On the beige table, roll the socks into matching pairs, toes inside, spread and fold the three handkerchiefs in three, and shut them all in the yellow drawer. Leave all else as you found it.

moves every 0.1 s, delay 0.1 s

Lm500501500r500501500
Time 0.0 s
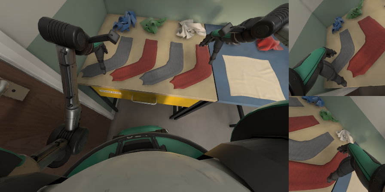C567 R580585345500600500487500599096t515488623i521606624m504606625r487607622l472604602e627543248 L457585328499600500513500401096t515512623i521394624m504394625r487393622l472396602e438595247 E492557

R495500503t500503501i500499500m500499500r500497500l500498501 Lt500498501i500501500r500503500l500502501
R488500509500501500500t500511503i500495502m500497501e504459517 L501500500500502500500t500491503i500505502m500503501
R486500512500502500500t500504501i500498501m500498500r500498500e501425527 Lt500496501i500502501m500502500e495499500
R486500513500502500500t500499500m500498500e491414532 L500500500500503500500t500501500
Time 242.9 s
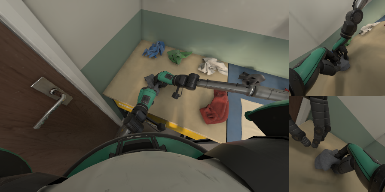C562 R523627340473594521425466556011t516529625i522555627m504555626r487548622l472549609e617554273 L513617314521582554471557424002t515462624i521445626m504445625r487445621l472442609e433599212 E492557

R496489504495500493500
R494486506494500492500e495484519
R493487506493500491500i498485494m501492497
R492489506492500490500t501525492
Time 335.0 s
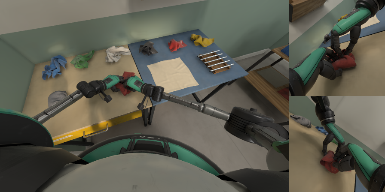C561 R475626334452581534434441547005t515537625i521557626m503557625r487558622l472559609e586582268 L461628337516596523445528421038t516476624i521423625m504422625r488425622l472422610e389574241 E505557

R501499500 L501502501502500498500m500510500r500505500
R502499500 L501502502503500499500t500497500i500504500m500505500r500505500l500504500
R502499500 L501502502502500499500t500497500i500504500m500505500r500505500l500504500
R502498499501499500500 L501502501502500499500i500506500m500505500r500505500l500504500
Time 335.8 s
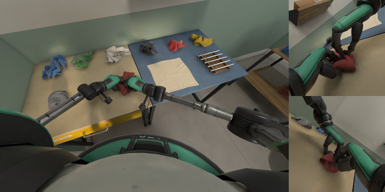C561 R476624334451580533434440546005t515537625i521557626m503557625r487558622l472559609e588581268 L463628338520593530446536424025t515473624i521432625m504434626r488436622l472433610e390575239 E505557

R505495497 L501503501501500499500t500496500i500505500m500506499
R505494497500499501500 L501503501502500499500t499495500i500505500m500506500r500504500l500504500
R506493497 Lt499495500i500506500m500506500
R507493497501499501500 L500503501501500499500t499494500i500506500m500506500r500503500l500504500
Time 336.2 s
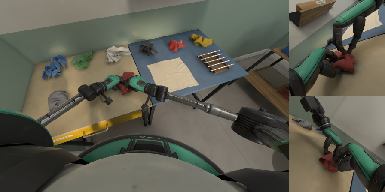C561 R479622333450580533434440545005t515537625i521557626m503557625r487558622l472559609e591580267 L463628339523592533447540425018t515470625i521435626m504437626r488440622l472438610e391576239 E505557

R507493496 L501503501501500499500t500493499i500507499m500502499r500502500
R507493496 L501504501501500499500i500505498m500504498r500505500l500505500
R507492496500499501500 L501504501501499499500t501486496i500508498m500506498r500505500l500505500
R507493497 L500504501501499499500t501480493i500511496m501508497
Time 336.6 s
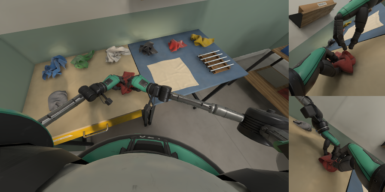C561 R481619331449579534434439544005t515537625i521557626m503557625r487558622l472559609e594579266 L464628340524591535448542426015t515468625i521438626m504439626r488445622l472443610e391576239 E505557

R505496498 L500504501501500499500t502480493i500512496m501508497
R502498500 L500504500
hold
hold
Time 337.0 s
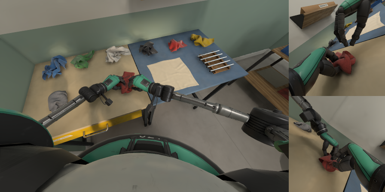C561 R483618330448579534434438543005t515537625i521557626m503557625r487558622l472559609e597577265 L464628340525590537448545427009t515464624i521439626m504440626r488447622l472445610e391576238 E505557

hold
hold
hold
R500500501
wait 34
R502499501 L502498502495499503500
R503498502 L503493505491498506500
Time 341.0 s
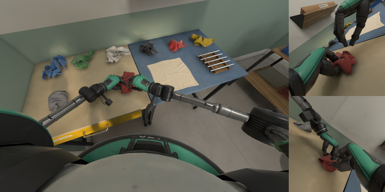C561 R483618330448579533434438543005t515537625i521557626m503557625r487558622l472559609e597577266 L464628340525590536448544427009t516464624i521439626m504440626r488447622l472445610e391576238 E505557

R504498502 L504490507489497507500
R505498502 L505489507489498507500
R506498502500499500500 L505490508488498507500i499510497
R507498503 L505491509488497508500
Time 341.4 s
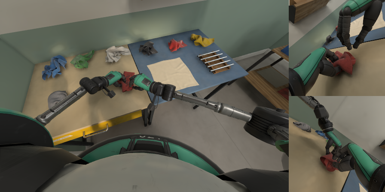C562 R485617331448579533434438543005t515537625i521557626m503557625r487558622l472559609e598576265 L465624342515596523448528420009t516464624i522440625m504441626r488447622l472445610e393578243 E505557

R507498504500498500500 L505492509487497508500
R508498504500498500500 L505492510487497508500
R509498505500498500500 L505492510487497507500
R509499505500498500500 L505494510487497507500
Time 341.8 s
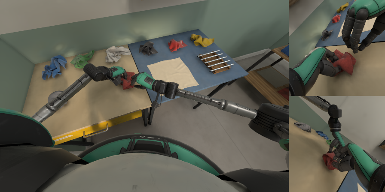C561 R488616332447579532433438541005t515537625i521557626m503557625r487558622l472559609e600573267 L466622345504600505449507414008t515464624i521440625m504441626r488447622l472445610e398581254 E505557

R509498505500498500500 L505494511487498508500
R509499505500498500500 L505495511487498508500
R509499506500498500500 L505497511488498508500
R509499506500498500500 L505499511488497507500
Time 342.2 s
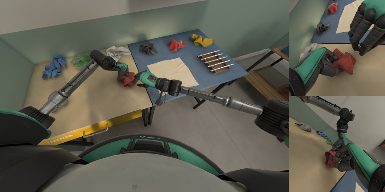C561 R491615334446579531432438539005t515537625i521557626m503557625r487558622l472559609e602569268 L467620348494599487453486413008t515464624i521440625m504441625r488447622l472445610e406581267 E505557

R508499505500498500500 L505499511487497507500
R508499506500498500500 L505500511486498507500
R507499507500498500500 L505502511486499507500
R507499508500498500500 L505504512486499507500
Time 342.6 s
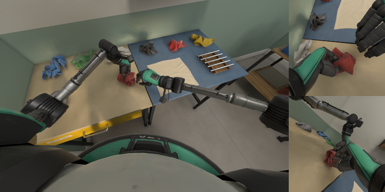C561 R495615337446579529431438537005t515537625i521557626m503557625r487558622l472559609e604566270 L469620352485594468458465416008t515464624i521441625m504441625r488447622l472445610e415580279 E505557

R507499508499498500500 L505505512486498507500
R506499509499498500500 L505506512486498507500
R506499509500498500500 L504507512486498507500
R506500509500498499500 L505508512487499507500
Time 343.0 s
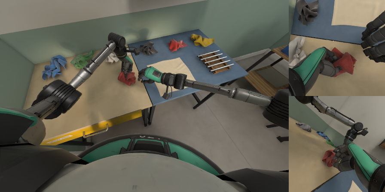C561 R497615340445579527430438536005t515537625i521557626m503557625r487558622l472559609e604562273 L470621356478583449465445424008t515464624i521441625m504442625r488447622l472445610e427575290 E505557

R505500510500498499500 L505509512487499508500
R505499510500498500500 L504510511487498507500
R503500506 L502507507492499505500
hold
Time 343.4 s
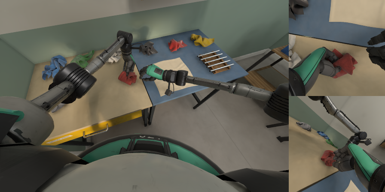C562 R499615344444579526429438534005t515537625i521557626m503557625r487558622l472559609e603559276 L472624361473570434472428436008t515464624i521441625m504442625r488447622l472445610e443566300 E505557

hold
hold
hold
hold
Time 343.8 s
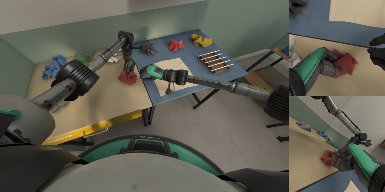C561 R499615344444579526429438534005t515537625i521557626m503557625r487558622l472559609e603559276 L472625361472569434473428436008t515464624i521441625m504442625r488447622l472445610e447564302 E505557

hold
hold
hold
R498500501
R487500507500500499500
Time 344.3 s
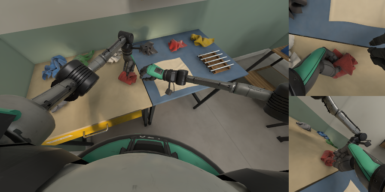C561 R499615344444579526429438534005t515537625i521557626m503557625r487558622l472559609e603559276 L472625361472569434473428436008t515464624i521441625m504442625r488447622l472445610e446564301 E505557

R475500513
R468500515499499499500
R471500514499500498500
R476500511
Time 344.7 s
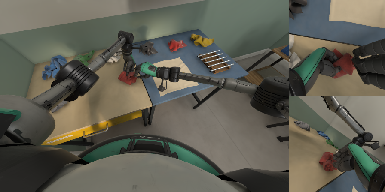C562 R490615349445580525428440534005t515537625i521557626m503557625r487558622l472559609e596559282 L472625361472569434473428436008t515464624i521441625m504442625r488447622l472445610e446564301 E505557

R483500509500500498500
R488503505500500499500
R491504504
R493507503
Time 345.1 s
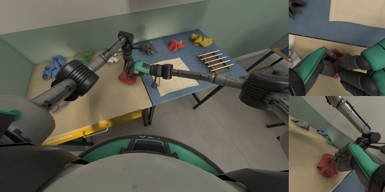C561 R483616352447581525427441534005t515537625i521557626m503557625r487558622l472559609e588559287 L472625361472569434473428436008t515464624i521441625m504442625r488447622l472445610e446564301 E505557

R495508503
R496512502
R496514501
R497516501
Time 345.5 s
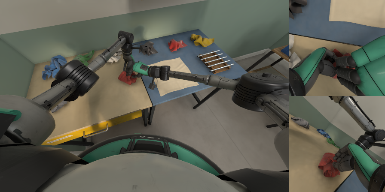C561 R481620354447581525427441534005t515537625i521557626m503557625r487558622l472559609e585561287 L472625361472569434473428436008t515464624i521441625m504442625r488447622l472445610e446564301 E505557

R498516500
R499511501m501500500
hold
Rt500499500 L500499500
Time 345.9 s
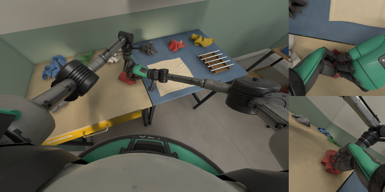C561 R480625354446581525427441534004t515538625i521557626m504556625r487558622l472559609e581565286 L472625361471569434473428436008t515464624i521440626m504442625r488447622l472445610e446564301 E505557

R500501499m500501501
Rt500498499
Ri499500499
hold
L500499500501500499500t501486495i499509497m500505498
Rm500502502 L500499500503500498500t501488496i500508497
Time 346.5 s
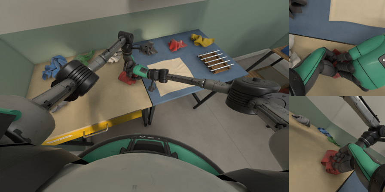C561 R480625354447581525427441534005t515537623i521557625m504556625r487558622l472559609e582565286 L472625361471569434473428436008t515464624i521440626m504442625r488447622l472445610e446564301 E505557

Rt499499501i501500501 L500499500505500497500t501490497i500507498m500504499r500499500l500499500
L500499500506500497500t500494499i500505499m500502500r500497500l500497500
L501499500506499497500t500504500i500498500m500496500r500490500l499491500
Rm499502501 L501499501506499497500t500503500i500499499m500498499r500495500l500495500
